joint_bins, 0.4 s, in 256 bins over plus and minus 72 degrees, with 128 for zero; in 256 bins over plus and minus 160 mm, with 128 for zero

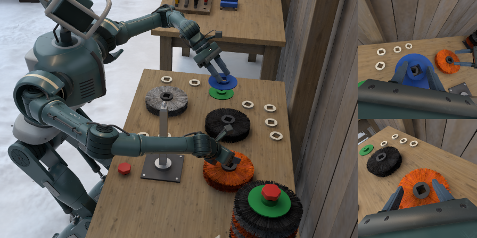R joints 95 26 -109 65 -42 38 -50, 645 -46 850, 30 68 -67, 91 -40 -1, 74. L joints 91 62 -74 117 -114 69 46, 541 226 985, 72 -17 -67, -22 -97 2, 48. Torso joints 261. Base. Camera 849 -1239 1932, -24 75 -62, 94 33 3

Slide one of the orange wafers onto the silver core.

128 128 128 128 128 128 128 172 141 106 128 131 130 146 147 90 128 128 128 128
